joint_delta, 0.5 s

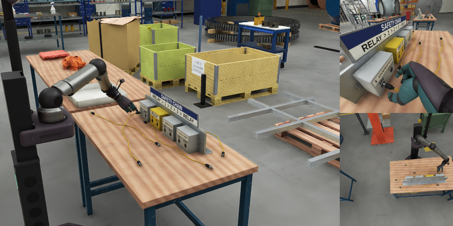R joints -29 75 32 61 91 -80 3, 633 328 68, 63 8 -77, 11 -99 -1, 31, tips 15 15 125, 15 78 125, 7 43 74, -10 40 66, -21 39 60. Torso joints 771. Base. Camera -187 -1751 915, 43 83 -37, 89 -46 0

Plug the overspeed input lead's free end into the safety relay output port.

R571423519643616390675501t500499500i500500500m500500499r500500500l500500500 B500500500
